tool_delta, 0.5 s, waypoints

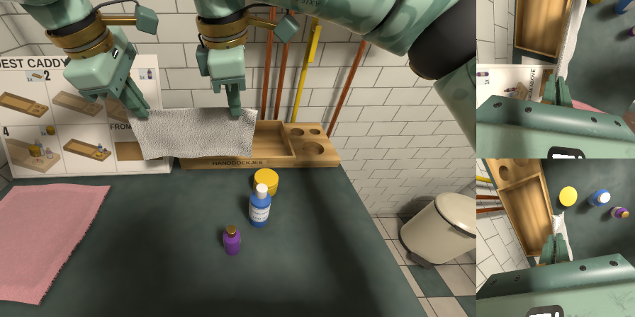R -5 184 337, 10 98 18, 2 18 -98, 5. L -183 185 333, 13 95 29, 3 28 -96, 5. Base. Camera 405, 0 69 73, 100 0 0

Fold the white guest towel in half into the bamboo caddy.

R572411550515501502502 L566416558524499503501 B500500500
